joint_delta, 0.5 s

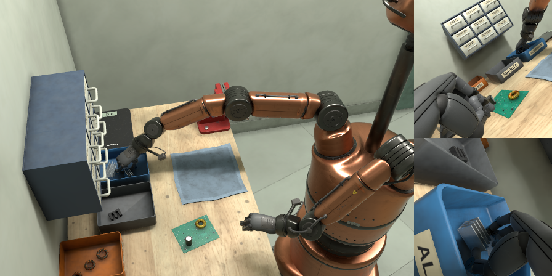R joints 51 59 -6 39 29 24 -61, 515 -725 911, 10 -22 -97, 93 -34 17, 9, tips 16 24 91, 15 53 92, 5 38 53, -9 36 47. L joints -28 58 -8 90 -75 -38 54, 515 -218 999, -1 -57 -82, -50 71 -49, 0, tips 18 -37 67, 15 -39 104, 5 -36 62, -8 -34 56. Torso joints 133. Camera 1208 106 2200, -57 -38 -73, -55 84 -1

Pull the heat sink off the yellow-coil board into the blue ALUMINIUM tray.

R500500500500500499500513t498491501i499510500m500499507r500498507 Lt500500500i500500500m500500500r500500501
